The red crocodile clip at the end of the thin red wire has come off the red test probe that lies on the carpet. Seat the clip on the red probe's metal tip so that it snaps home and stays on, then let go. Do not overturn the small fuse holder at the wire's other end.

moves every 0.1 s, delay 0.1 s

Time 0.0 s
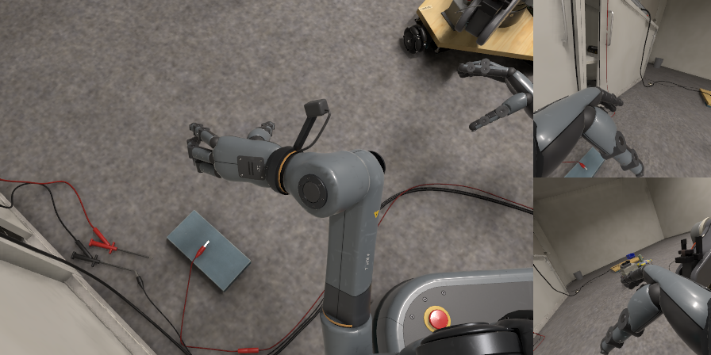C568 R607693371409540498488478597096t517487622i529606624m506607625r482607621e718641304 L492661334486568572599503516096t517513622i529394624m506393625r482393621e539692241

hold
Lm500502500
Lm500519499r501511502
Lm500544486r504542495
Li500501500m500555464r505563468
Lm500541458r504551450
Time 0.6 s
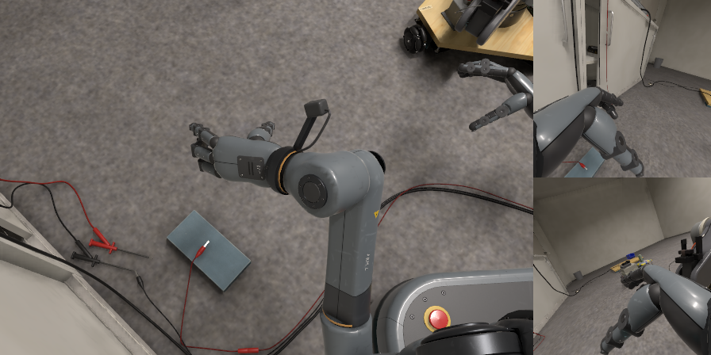C568 R607693371409540498488478597096t517487622i529606624m506607625r482607621e718641304 L492661334486568572599503516085t517513622i529394624m506427617r485423620e539692241

Lm500518470r501523457
Lm500505487
Lm500501494r500501493
Li500501501m500500495r500499495
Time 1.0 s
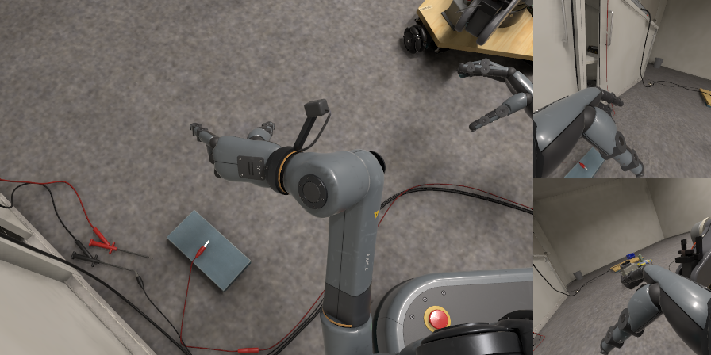C568 R607693371409540498488478597096t517487622i529606624m506607625r482607621e718641304 L492661334486568572599503516071t517513622i529395624m506456579r487461571e539692241

L496507500499501500500t500494502i499511502
L489519501498502500500t500489502i498516500
L483531500496504501500t500488501i499513498
L480539499495505501500t500489499i499510492e501497474
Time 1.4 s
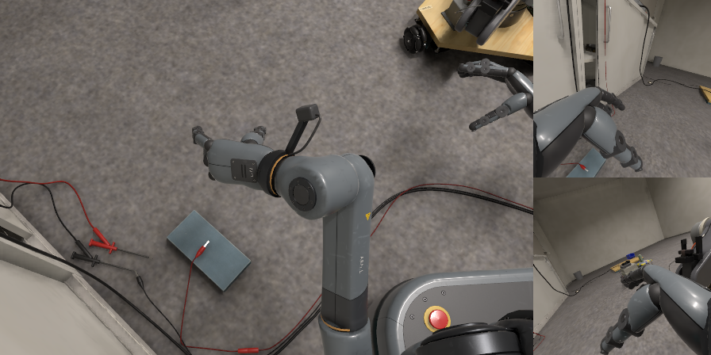C568 R607693371409540498488478597096t517487622i529606624m506607625r482607621e718641304 L489667335488570570599504513056t517505624i528409625m506456575r487459567e539692239

L480545497495506500500t500490494i499511486e500495473
L481547495495507500500t500488487i499511487e500495475
L483548493494507499500t500488485i499510492e500494476
L485548490494508498500t500490490i499510498e499493478
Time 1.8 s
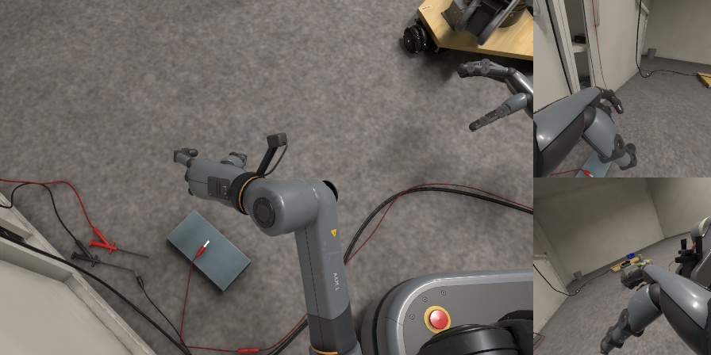C568 R607693371409541498488478597096t517487622i529606624m506607625r482607621e718641304 L480687333495576565600504503033t517489615i527423610m506456575r487459567e539691228

L488548487494508497500t500490495i499505499e499492477
L491548485495509497500t500492499i500502500e498492478
L494548482495509496500t500496499i499506498m500500499r500500499e497491478
L495548480496509496500t500501500i500502500m500500499r500501500e496489478
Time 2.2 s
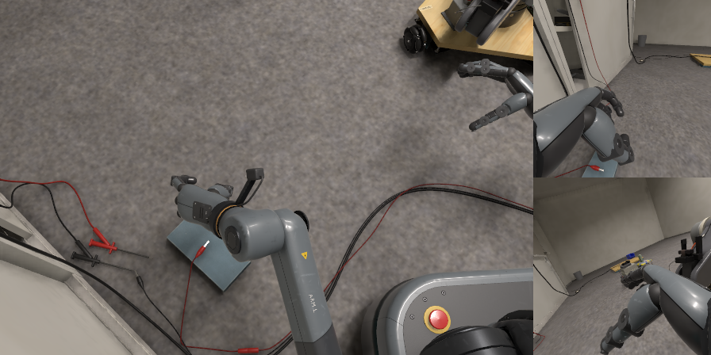C568 R607693370409541498488478597096t517487622i529606624m506607625r482607621e718641304 L476709327506581558599500490018t517478608i526430609m506456575r487459567e538687218

L496546479497510496500t500499500m500500501
L496546478497510496500i500500501m500500501
L496545478497509496500t501492498i500508497m500500498r500499498
L496546477497509497500t500498500i500499500m500500499r500499500
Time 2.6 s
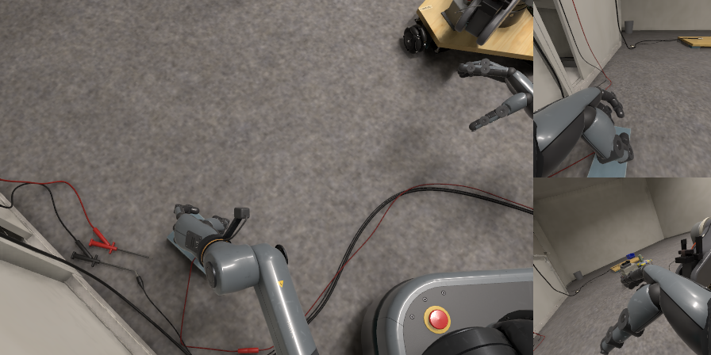C568 R607693371409541498488478597096t517487622i529606624m506607625r482607621e718641304 L475730317519583552597493476015t517476608i526433609m506456575r487460567e536682209

L495543478498508498500i500498501
L494538481499506499500m500500501r500500501
L494532485499505499500m500500501
L495526488499505499500i500499500
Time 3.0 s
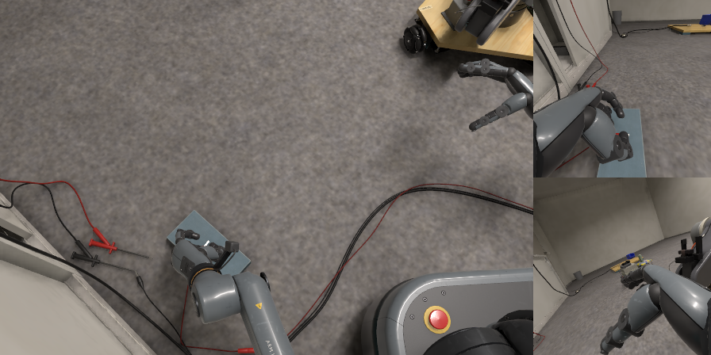C568 R607693371409541498488478597096t517487622i529606624m506607625r482607621e718641304 L473748308527584547593489466013t517475608i526433609m506456574r487459567e531678206

L496516492
hold
hold
L499501501
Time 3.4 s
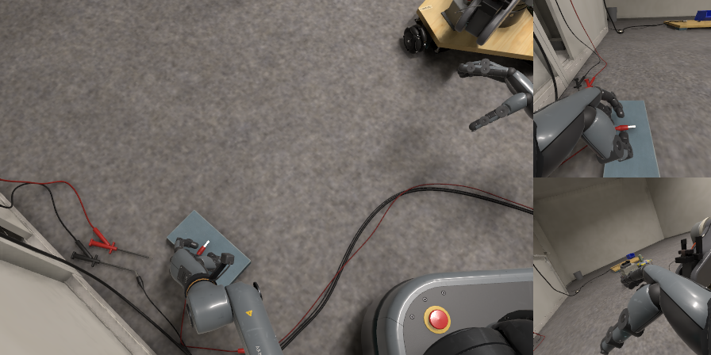C568 R607693371409541498488478597096t517487622i529606624m506607625r482607621e718641304 L471753305529584546592488462014t517475608i526432609m506456575r487459567e528676206

L495507504
L492514508
L492519508500499500500
L494520505
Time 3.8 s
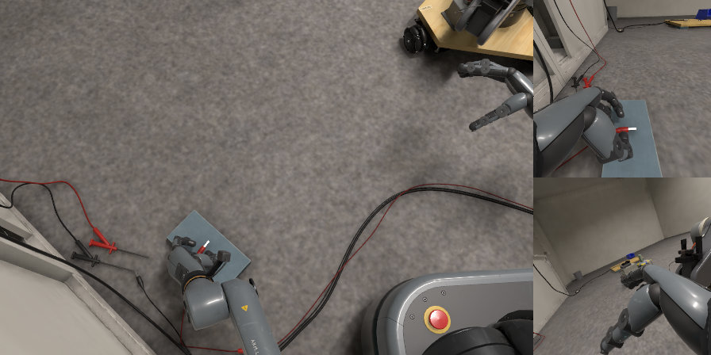C568 R607693371409541498488478597096t517487622i529606624m506607625r482607621e718641304 L469758307529584546592488463014t517475608i526432609m506456575r487459567e526678209

L497518502500499501500
L499512501500499501500
L500506500500499500500
hold
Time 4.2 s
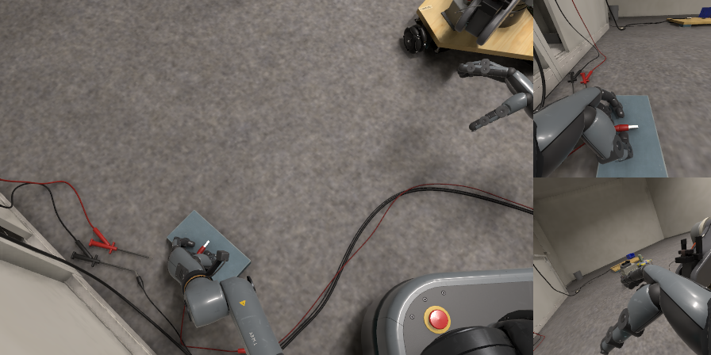C568 R607693371409541498488478597096t517487622i529606624m506607625r482607621e718641304 L468764308528584547593489464014t518475608i526432609m506456575r487459567e526681214

hold
Lt500497500i500503500
Lt499495500i499505500
L500500500
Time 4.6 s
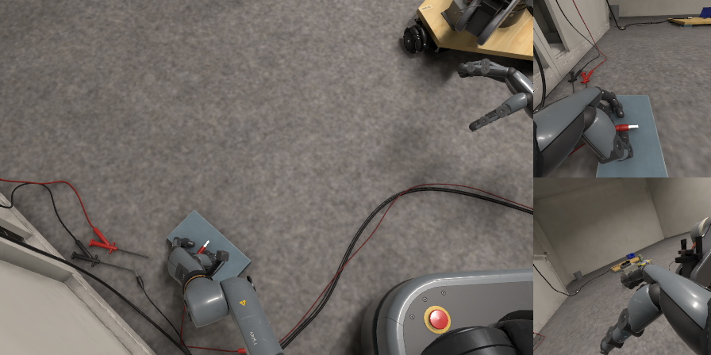C568 R607693371409540498488478597096t517487622i529606624m506607625r482607621e718641304 L468764308528584547593489464012t518474607i526434609m506456575r487459567e527681214

Li499505500
Li500505500
Lt500499500i500505500
Lt500498500i500505500
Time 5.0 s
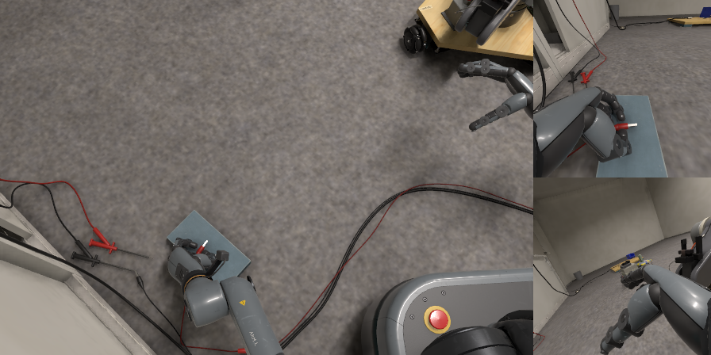C568 R607693371409540498488478597096t517487622i529606624m506607625r482607621e718641304 L468764308528584546593489464005t517470607i525440609m506456575r487459567e527681214

Lt500497500i500505500
Lt500497500i500505500
Lt500501500i500501499
L500501500t500499499i500502498m500500499r500500499
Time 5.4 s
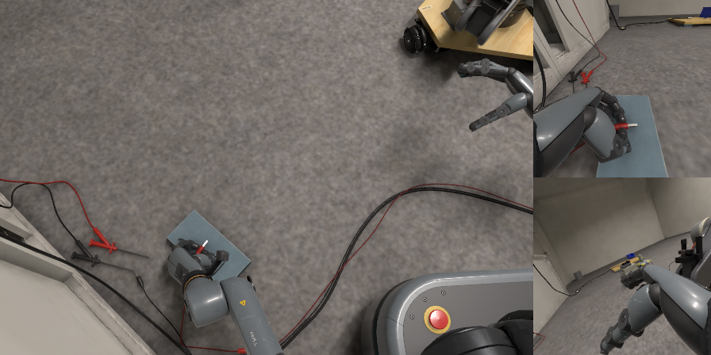C568 R607693371409540498488478597096t517487622i529606624m506607625r482607621e718641304 L468764308528584546593489464001t518468607i525445610m506456575r487459567e527681214

Lt500497499i500503498m500500497r500500497
hold
Lt500496499i500504498m500500497r500500497
Lt500496499m500500497r500500497
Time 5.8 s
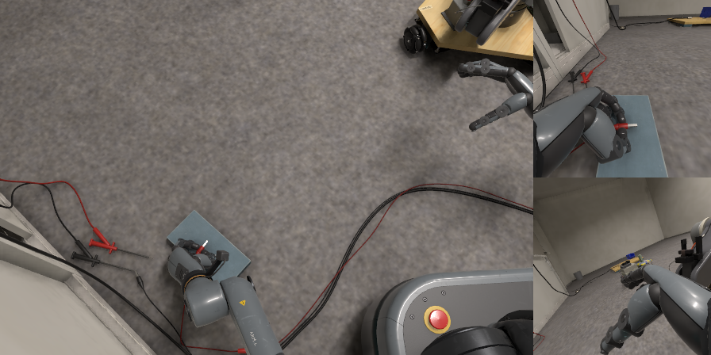C568 R607693371409540498488478597096t517487622i529606624m506607625r482607621e718641304 L468764308528584546593489464001t518468607i525446609m506456572r487459564e527681214

Lm500500497r500500497
Li500503499m500500497r500500497
Lm500500497
Li500504498m500500497r500499498
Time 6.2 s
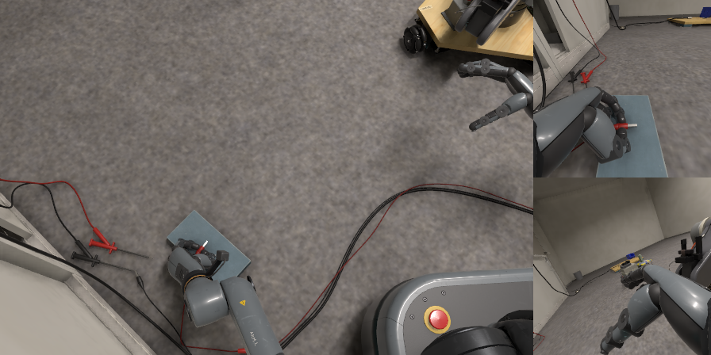C568 R607693371409540498488478597096t517487622i529606624m506607625r482607621e718641304 L468764308528584546593489464000t518468607i525446609m506456568r487459560e527681214

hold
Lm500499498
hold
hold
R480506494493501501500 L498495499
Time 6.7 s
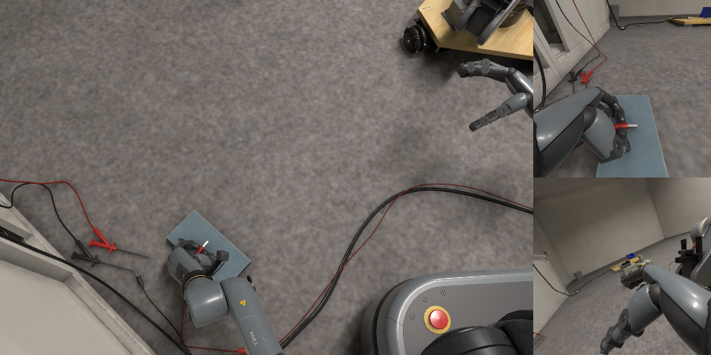C568 R607693371409540498488478597096t517487622i529606624m506607625r482607621e718641304 L468764308528584546593489464001t518468607i525446609m506455565r487458559e527681214

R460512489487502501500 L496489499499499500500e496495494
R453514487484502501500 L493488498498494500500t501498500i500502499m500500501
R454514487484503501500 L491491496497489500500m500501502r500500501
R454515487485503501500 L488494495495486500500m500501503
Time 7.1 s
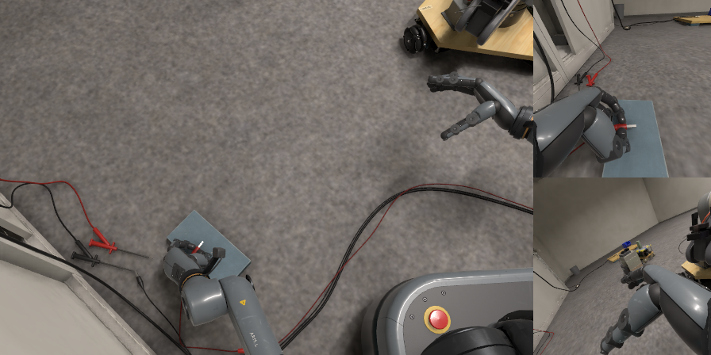C568 R591697366408538492490497599096t517487622i529606623m506607625r482607621e711649307 L465761307525585546595488470000t517468607i525446609m506455565r487458559e527681213

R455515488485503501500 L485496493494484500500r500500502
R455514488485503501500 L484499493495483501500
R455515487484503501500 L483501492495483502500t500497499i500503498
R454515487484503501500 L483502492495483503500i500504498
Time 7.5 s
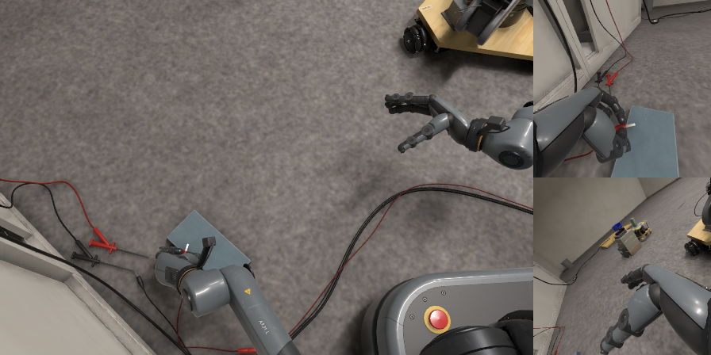C568 R570704360407534487494520598096t517487622i529606623m506607625r482607621e696668303 L458759305514589544599487495000t518467607i525446609m506456568r487458561e535686219

R453515487485503501500 L483504492495483504500t500496499m500500499r500500499
R454515488485503501500 L485506492495483504500r500500498e505506518
R454514487484502501500 L486506493496483505500m500500498e499503513
R454514487485502501500 L487506493497484506500e497502512
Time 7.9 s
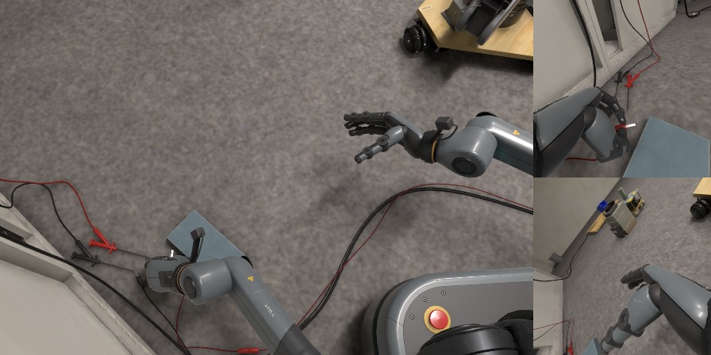C568 R549710354406528483496543590096t517487622i529606623m506607625r482607621e676677301 L451761301498592539597493521000t517467607i525446609m506456567r487458559e539690227

R454515487485503501500 L490507495498484506500t500497499e497502513
R453515486484503501500 L492507496498485506500i500503498m500500501r500500501
R454514486485502501500e452488502 L494506497499488505500m500500502
R453515485485502501500e449479505 L496508497499492503500
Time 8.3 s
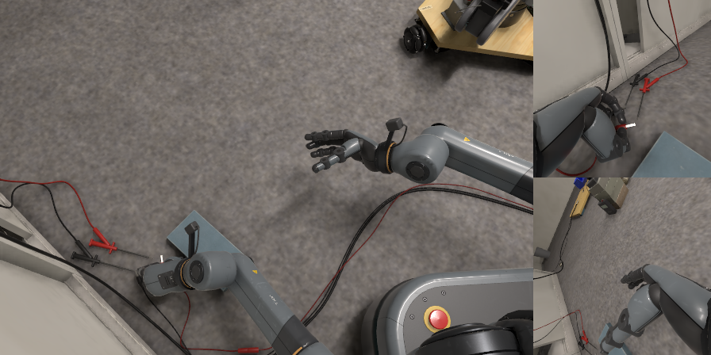C568 R528716348404521480498563577096t517487622i529606623m506607625r482607621e656677301 L446764298482592534590502543000t517467608i525446609m506456567r487458559e538691233

R457514487485503501500e448476500 L496510497499496501500r500500501
R474508493491502500500e466484497 L497506499
R493503500
hold
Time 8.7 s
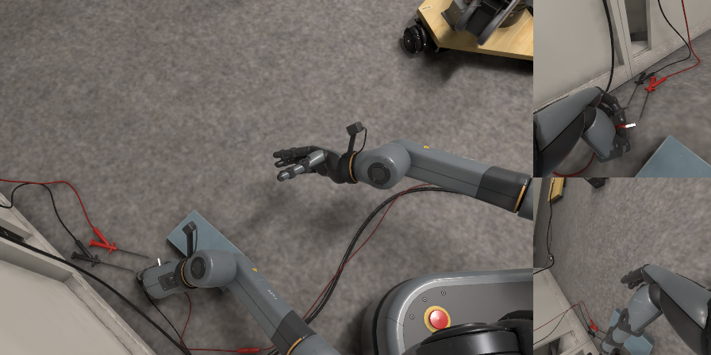C568 R514721344404517479499575566096t517487622i529606623m506607625r482607621e636669301 L444767297479592532588504548000t517467608i525446609m506456568r487458561e538692237

R500500501 L500500500
L501499500
L502494501500501499500
L504489502500504498500
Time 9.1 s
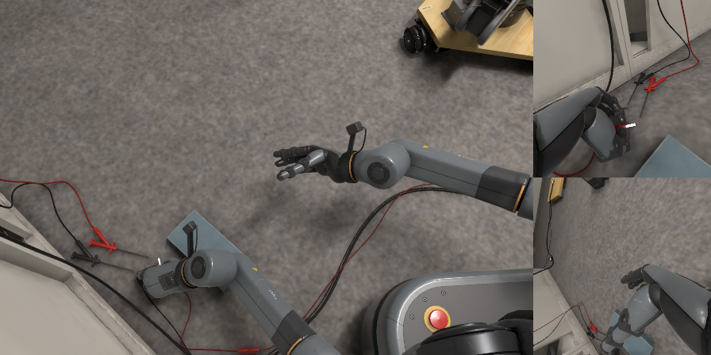C568 R514721344404517479499575566096t517487622i529606623m506607625r482607621e636669301 L445766298479592532588504547000t517467608i525446609m506456568r487458561e538692237

L505489503500509496500
L507491504499513493500
L509491505499515492500
L511492507500516491500
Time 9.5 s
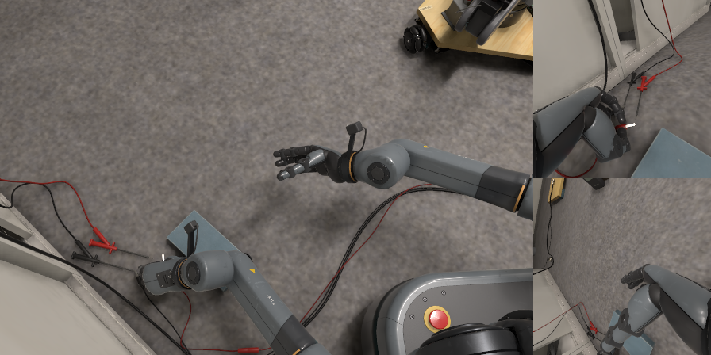C568 R514721344404517479499575566096t517487622i529606623m506607625r482607621e636669301 L448762299491594534594497534000t517467607i525446609m506456568r487458561e538691232

L512493507500516491500
L514494508501516492500
L516495509501517493500
L517495509501517493500i500504498
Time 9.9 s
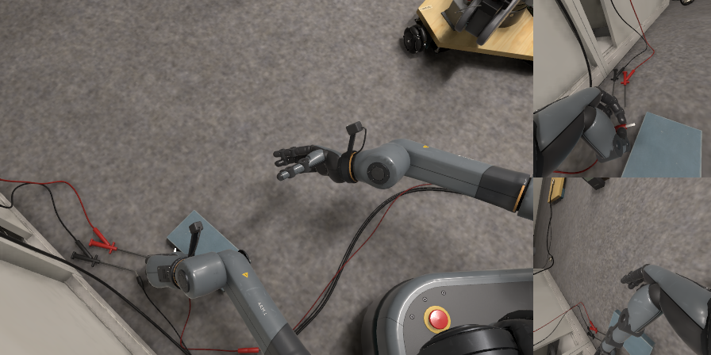C568 R514721344404517479499575566096t517487622i529606623m506607625r482607621e636669301 L454760302511593534598485510000t517467607i525446609m506456568r487458561e534688226

L519497508502517493500t501496499m500500499r500500499e486489484
L519499508503517494500t501495498i500505497e485489485
L517501508503517495500m500500498r500500498
L515503507503516496500
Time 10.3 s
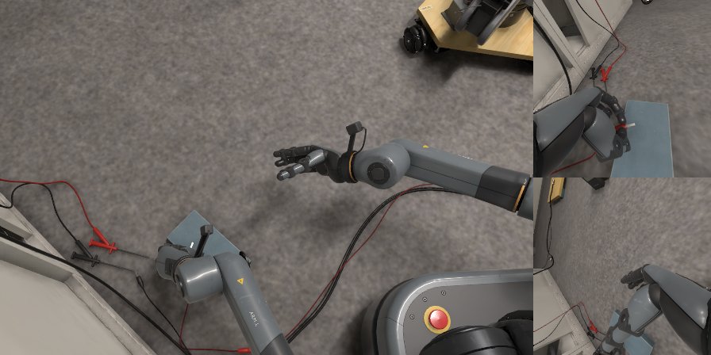C568 R514721344404517479499575566096t517487622i529606623m506607625r482607621e636669301 L463759306528591532596476484000t517467608i525446609m506456567r487458560e529684219

L511506505502513497500
L508508504502510498500t501496499i500504498
L506509503501506499500t501497499
L504509502m500500501r500500501
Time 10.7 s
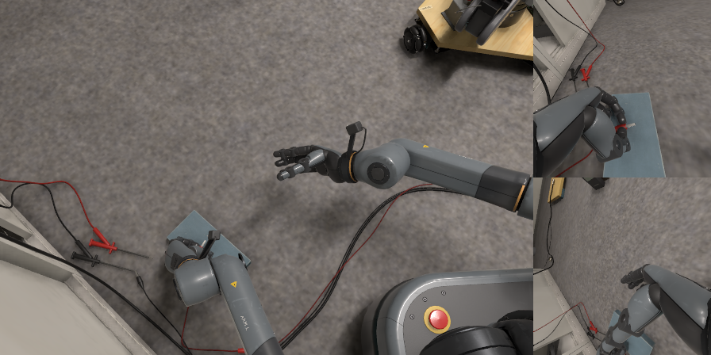C568 R514721344404517479499575566096t517487622i529606623m506607625r482607621e636669301 L468761308537589529590474466000t517467608i525446610m506456566r487458559e524681218

L502506501m500500502r500500502
Lt500497499
Li500503498
hold
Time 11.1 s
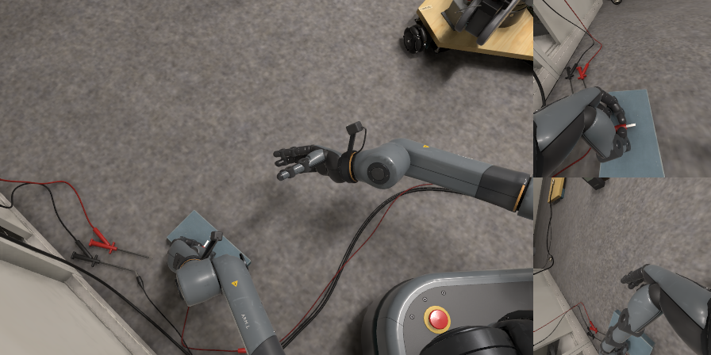C568 R514721344404517479499575566096t517487622i529606623m506607625r482607621e636669301 L469763308537589528590474466000t518467608i525446610m506456568r487458560e524682219

Lt500498499i500502499m500500501
Lt500499500i500501500m500500501
Lt500501500i500499500m500500499
Lt500502500i500498500m500500499
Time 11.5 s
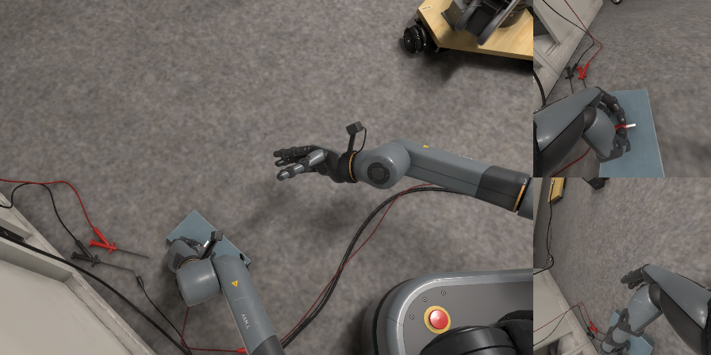C568 R514721344404517479499575566096t517487622i529606623m506607625r482607621e636669301 L469763308537589528590474466000t518467608i525446610m506456568r487458560e524682219

Lt500503500i500497500
Lt500503500i500497500
Lt500505500i501493500m500500502r500500501
Lt500508500i501489500m500500504r500501503
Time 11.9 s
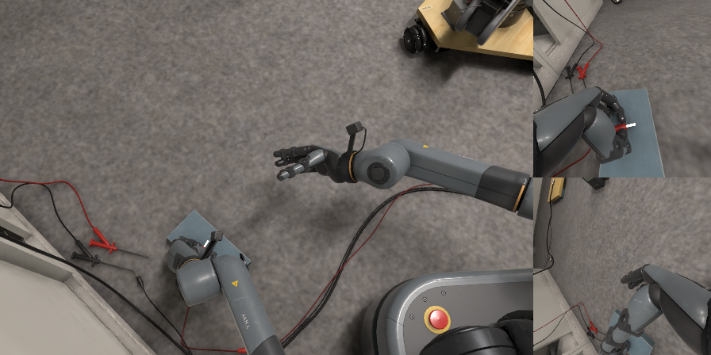C568 R514721344404517479499575566096t517487622i529606623m506607625r482607621e636669301 L469764308537589528590473466004t517470608i525443610m506456567r487458560e524682219

Lt500505500m500500505r500501505
Lt500502500i501493500m500500505
Li501495500r500500503
Lt500499500
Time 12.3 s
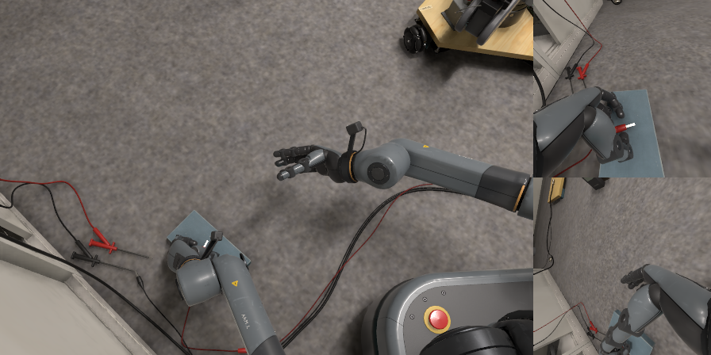C568 R514721344404517479499575566096t517487622i529606623m506607625r482607621e636669301 L469763308537589528590474466014t517476608i526433609m506456573r487459565e524682219

Lm500500501
hold
hold
L499501498505495503500
L498501496510491506500i500499501
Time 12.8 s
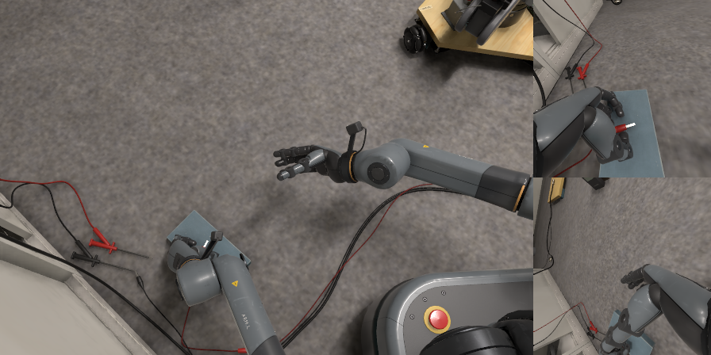C568 R514721344404517479499575566096t517487622i529606623m506607625r482607621e636669301 L469763308536589529591475466015t518475608i526431609m506456575r487459566e524682219

L498501496511489507500i500501500
L498501497510489507500i500502500
L500502498507493505500
L500503499
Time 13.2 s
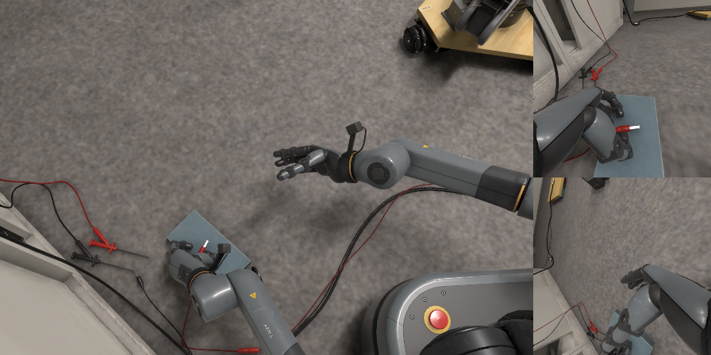C568 R514721344404517479499575566096t517487622i529606623m506607625r482607621e636669301 L468764308522586547597488478014t518475608i526432609m506456575r487459566e536687218

L499503500
hold
L501502499
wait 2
Lt499499500i500503500
Lt499496500i499505500
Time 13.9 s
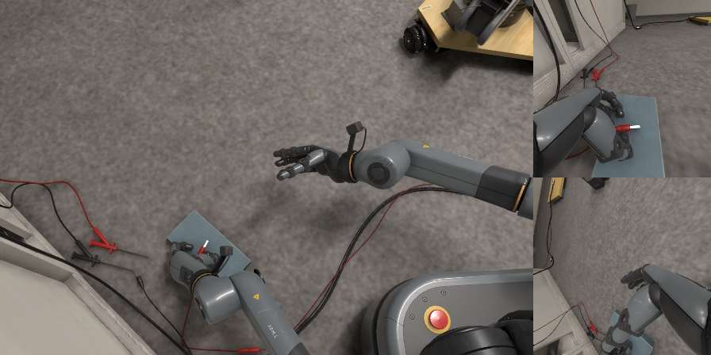C568 R514721344404517479499575566096t517487622i529606623m506607625r482607621e636669301 L468764308520585549597489478014t518475607i526432609m506456575r487459566e539688219

hold
Li500505500
Lt500498501i500505500
Lt500498501i500505500
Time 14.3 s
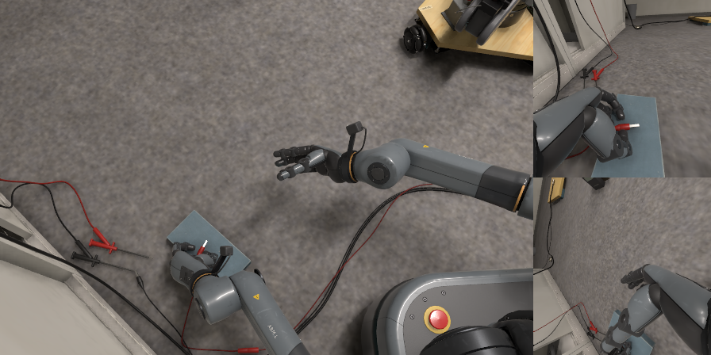C568 R514721344404517479499575566096t517487622i529606623m506607625r482607621e636669301 L468764308520585549597489478008t518471607i525438609m506456575r487459566e539688219

Lt500498501i500505500
L500502500t499497500i499505500
Lt499497500i500505500
Lt499501500i500500499
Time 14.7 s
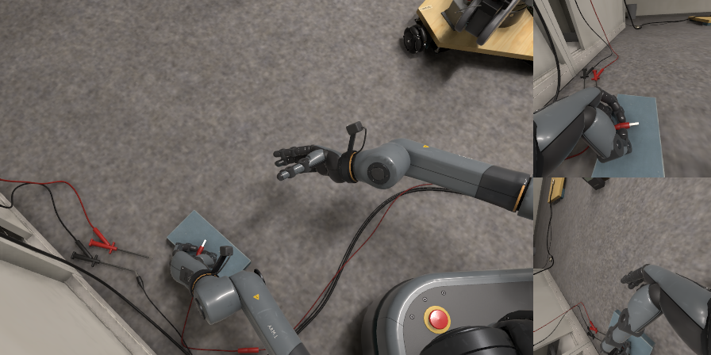C568 R514721344404517479499575566096t517487622i529606623m506607625r482607621e636669301 L468764308520585549597489478002t518469607i525444609m506456575r487459566e539688218

Lt500499499i500502498m500500499r500500499
Lt500498499i500503497m500500497r500500497
Li500503499
Lt500497500i500503499m500500497r500500497
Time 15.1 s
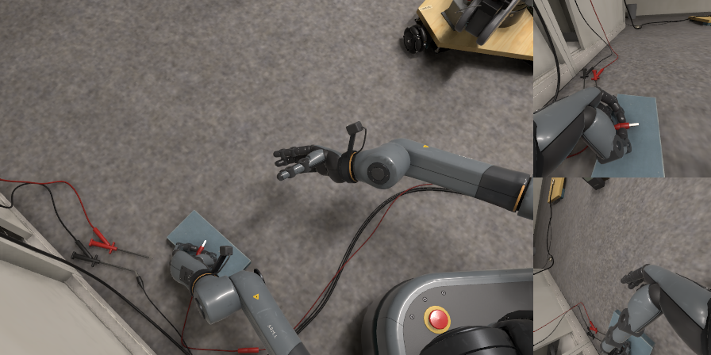C568 R514721344404517479499575566096t517487622i529606623m506607625r482607621e636669301 L468765308520585548597489478002t518469606i525445608m506456574r487459565e539688219

Li500503499m500500497r500500497
Lm500500497
Li500504499m500500497r500500497
hold
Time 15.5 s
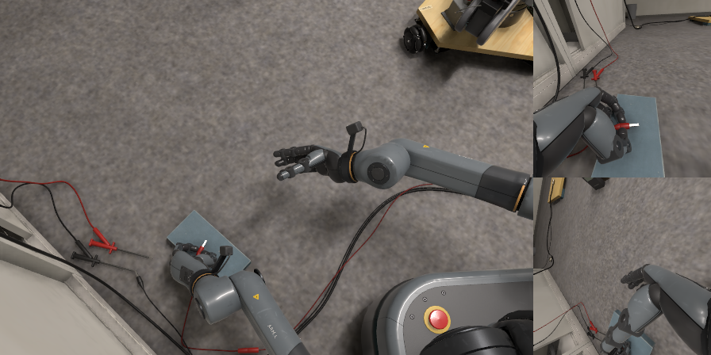C568 R514721344404517479499575566096t517487622i529606623m506607625r482607621e636669301 L468764308520585549597489478001t518469607i525446608m506456570r487459561e539688219

Lt500496500m500500497r500499498
hold
hold
L501499500
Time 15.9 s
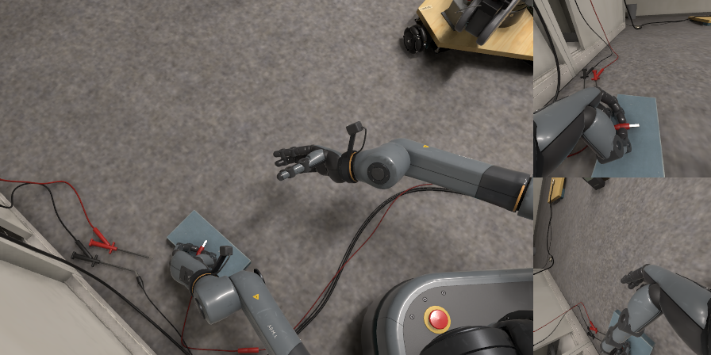C568 R514721344404517479499575566096t517487622i529606623m506607625r482607621e636669301 L467764308520585549597489478001t518469607i525446609m506456566r487458559e539688219

L500496499
L498494499t500497499i500503498m500499499
L496492499t500498499i500502499m500499501
L493491498498495500500m500500502r500500501
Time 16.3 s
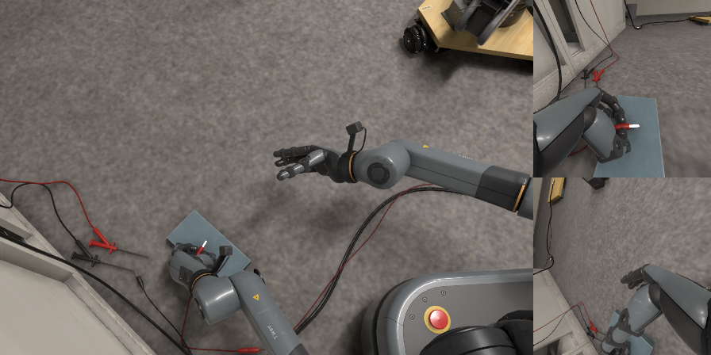C568 R514721344404517479499575566096t517487622i529606623m506607625r482607621e636669301 L467763307520585548597489478001t517468608i525446609m506456566r487458559e539687218

L491492496496490499500r500500502
L494496497496493499500t501497499
hold
hold
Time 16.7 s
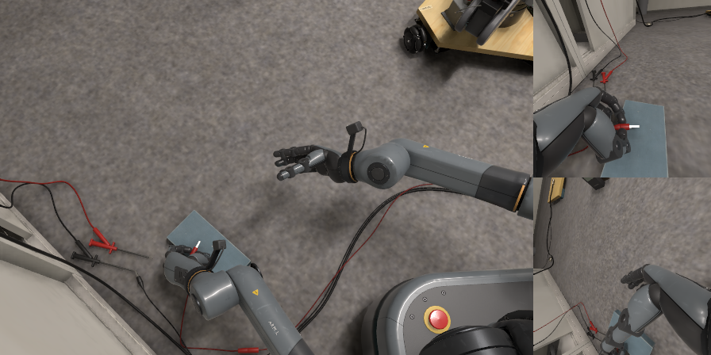C568 R514721344404517479499575566096t517487622i529606623m506607625r482607621e636669301 L464760306517587546598487488001t517469608i525446609m506456567r487458560e541689220

hold
R506505501500498496500 L495499498499495500500
R512511501501496492500e506491512 L490498495497490499500e501502507
R515514501501495490500e506488515 L486498494495486499500e496501507
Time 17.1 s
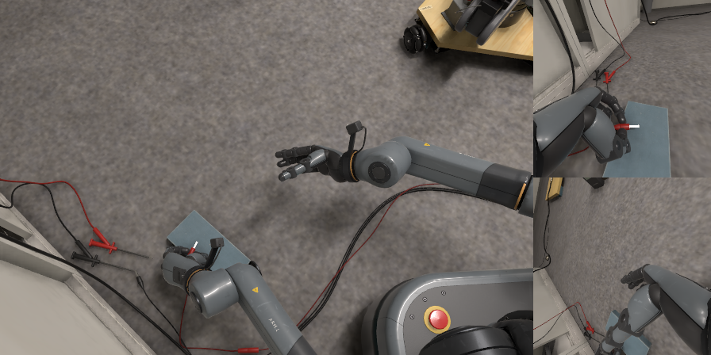C568 R516723344405521477501575566096t517487622i529606623m506607625r482607621e636668302 L463760305515588546599487493001t517469608i525446609m506456567r487458561e541689221

R515514501501495489500e504489513 L483499493495484499500e496503512
R515514501501495489500e503490511 L483501491495483499500e497504514
R515514501502495490500e501490510 L484502491494483498500e496504517
R514514501501495490500e499490508 L484503492494483498500e496504520
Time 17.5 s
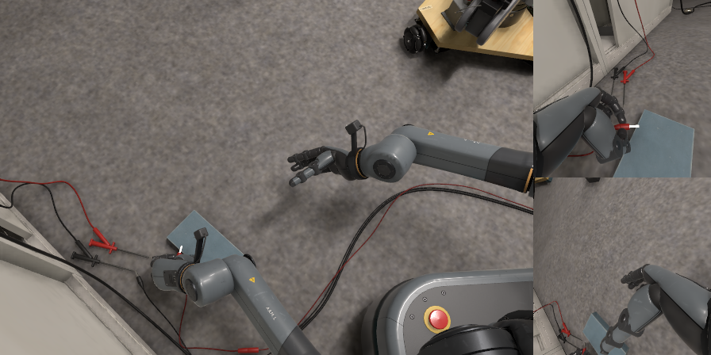C568 R523729345411536471508573568096t517487622i529606623m506607625r482607621e639664307 L455760302506591541597485518001t517469608i525446609m506456567r487458561e540690225

R514514501501494490500e497491506 L484505493494483499500e495503523
R514514501501494490500 L485508493494483499500
R513513501501495490500 L487509495494484498500m500500501
R508508500501497494500 L489510497495486498500i500503498
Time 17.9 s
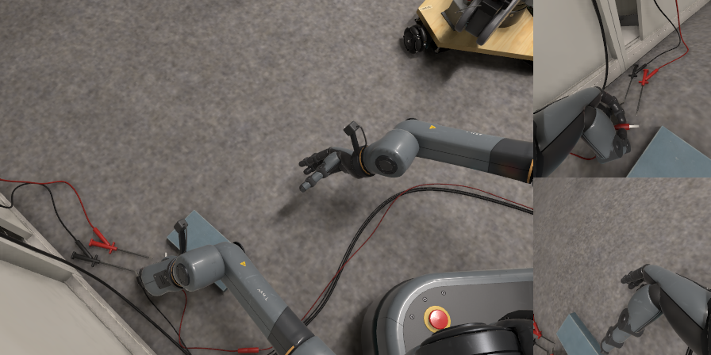C568 R529736345420550465513570570096t517487622i529606623m506607625r482607621e638660310 L448763298499594534589485543001t517469608i525446609m506456568r487458561e538691235

L491511498496489499500t502495498i500504498m500500499r500500499
L493512499498494500500t502496499i500503499m500500499
R500499500 L494511500t501496499
L496507500m500500501r500500501
